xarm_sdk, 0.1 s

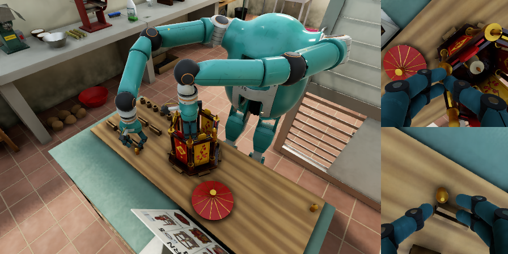R 576 -353 80, 2 -7 -100, 38 -92 7, 29, tips 0 -24 145, 12 22 147, -12 22 146. L 534 -91 248, 0 0 -100, -79 -61 0, 0, tips 0 7 145, 12 -6 146, -12 -7 146. Base. Camera 960 189 776, -60 -39 -70, -52 85 -2
right.set_servo_cartesian([575.7, -353.4, 80.0, 176.1, 0.3, 22.3])
right.set_gripper_position(196)
right.move_thumb(0.0, -23.8, 145.3)
right.move_index(11.5, 22.5, 146.5)
right.move_middle(-11.5, 22.3, 146.4)
left.set_servo_cartesian([534.4, -90.6, 247.5, -179.8, 0.2, -52.3])
left.set_gripper_position(0)
left.move_thumb(0.0, 7.5, 145.3)
left.move_index(11.5, -5.8, 145.8)
left.move_middle(-11.5, -7.2, 146.2)
base.move(0.0, 0.0, 0.0)

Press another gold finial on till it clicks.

right.set_servo_cartesian([576.5, -353.6, 79.0, 176.2, 0.4, 22.3])
right.set_gripper_position(194)
right.move_thumb(0.0, -23.3, 145.3)
right.move_index(11.5, 22.2, 146.5)
right.move_middle(-11.5, 22.4, 146.4)
left.set_servo_cartesian([534.6, -90.6, 234.2, -180.1, 0.5, -52.4])
left.move_thumb(0.0, 2.8, 143.5)
left.move_index(11.5, -3.9, 144.5)
left.move_middle(-11.5, -2.9, 144.9)
